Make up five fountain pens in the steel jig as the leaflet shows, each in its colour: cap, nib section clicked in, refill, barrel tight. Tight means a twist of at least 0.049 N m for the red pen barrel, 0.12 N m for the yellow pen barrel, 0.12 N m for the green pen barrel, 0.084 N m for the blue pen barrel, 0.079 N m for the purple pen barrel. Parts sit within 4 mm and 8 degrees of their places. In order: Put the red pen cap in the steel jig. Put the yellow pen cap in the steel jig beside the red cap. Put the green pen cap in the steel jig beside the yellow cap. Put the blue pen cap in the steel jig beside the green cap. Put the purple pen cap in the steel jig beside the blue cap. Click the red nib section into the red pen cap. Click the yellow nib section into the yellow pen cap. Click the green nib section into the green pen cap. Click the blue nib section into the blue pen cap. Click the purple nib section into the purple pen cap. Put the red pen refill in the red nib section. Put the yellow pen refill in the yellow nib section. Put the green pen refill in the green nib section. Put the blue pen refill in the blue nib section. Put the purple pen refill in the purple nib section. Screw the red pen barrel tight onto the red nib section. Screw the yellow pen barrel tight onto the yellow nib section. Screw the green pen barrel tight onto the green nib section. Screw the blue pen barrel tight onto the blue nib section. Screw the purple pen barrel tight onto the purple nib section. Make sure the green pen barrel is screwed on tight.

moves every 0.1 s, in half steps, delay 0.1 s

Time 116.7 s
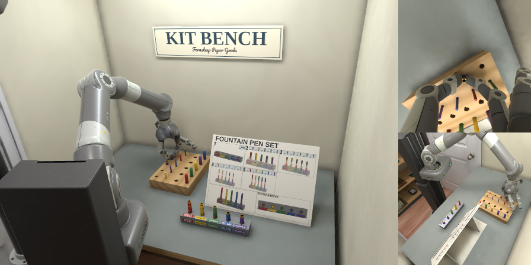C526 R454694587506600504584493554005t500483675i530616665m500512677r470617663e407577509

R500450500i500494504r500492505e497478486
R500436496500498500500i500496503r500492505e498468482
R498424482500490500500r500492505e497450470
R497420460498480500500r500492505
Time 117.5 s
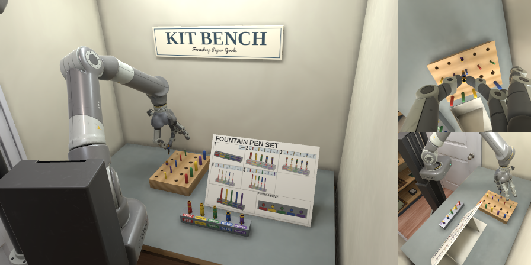C526 R453668568505600506569492572005t500483675i530607671m500512677r470597675e406554492

R519498366498456500500
R527500367498452500500
R539500370496450500500
R547500373496448500500e546462426
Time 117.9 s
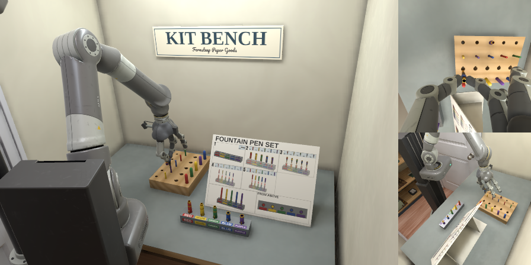C526 R457667539503600508540492591005t500483675i530607671m500512677r470595676e414537471

R558500379498446500500e544470430
R568500382498446500500
R581498389496448500500
R587500396496450500500
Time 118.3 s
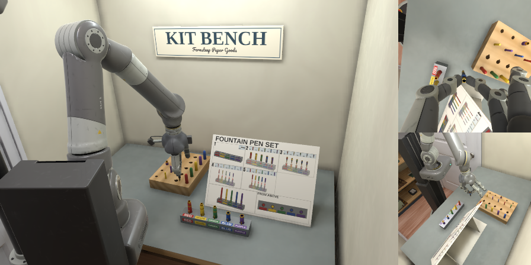C526 R471667512500600508499492600005t500483675i530607671m500512677r470595676e424529455

R594500404498452498500
R603500411498454498500
R609502418498458500500
R612510426498464500500
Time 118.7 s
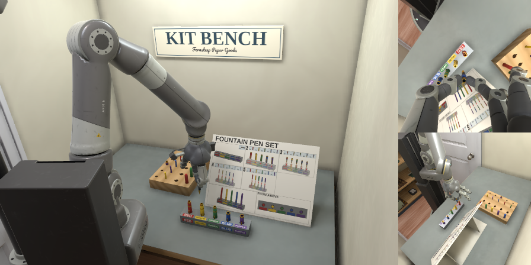C526 R492667491497600507464492593005t500483675i530607671m500512677r470595676e433528449

R603522439498470498500
R588532452500476498500
R556536471500484498500
R525532488500490498500
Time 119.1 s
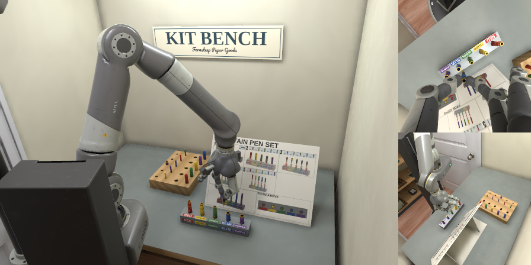C526 R513673479495600506445492583005t500483675i530607671m500512677r470595676e447533456

R506516497
R500504500
hold
hold
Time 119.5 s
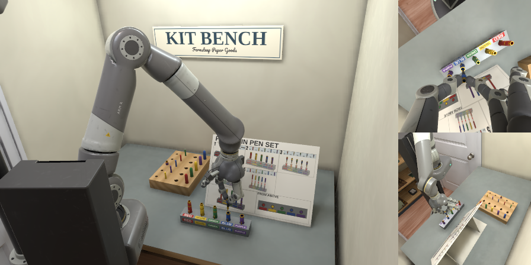C526 R515676478496600506442492581005t500483675i530607671m500512677r470595676e451536459

R498506502496484498500t500511496i500501499m500484493r500501500
R498512502494470499500t500517493i500502499m500475488e506508518
R500518502496478500500t500518492m500473487e510510519
R500522500i500502499m500473486r500499500
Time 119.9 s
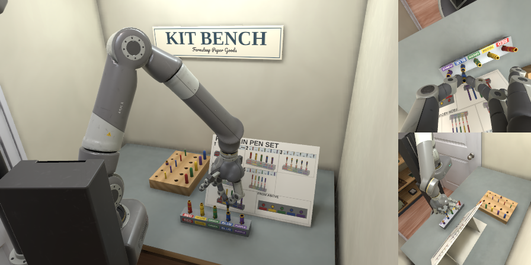C526 R514678478496600503432495573004t500484675i530607671m500512677r470596676e451536461

R500528498
R500530500
R500532502
R500530500
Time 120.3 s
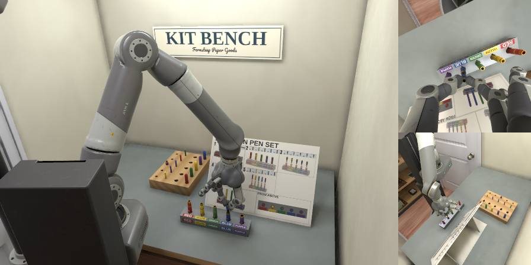C526 R514684478495600502431495572004t500484675i530607671m500511677r470595676e455539464

R500524498
R500518500
R500514500
R498514500
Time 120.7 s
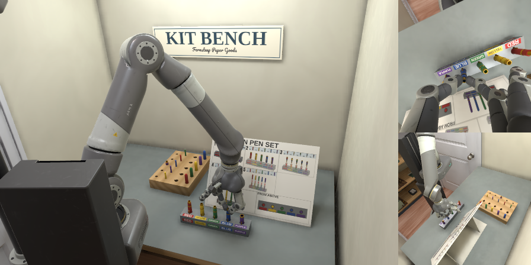C526 R515688478495600503431495572003t500485675i530606671m500511677r470595676e458541466

R498514500
hold
R498506498
R498500498
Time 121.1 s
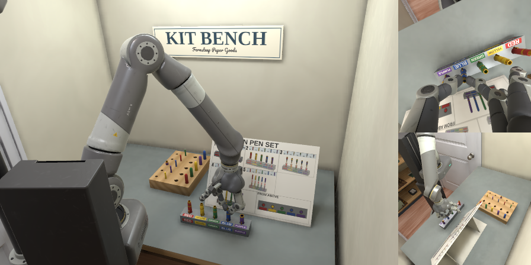C526 R515689478496600503431495572003t500485675i530606671m500512677r470595676e458542466

hold
hold
R500500500t500513494i500501499m500479490
R500498500t500504498m500492497
Rt500499500i500501500m500501500
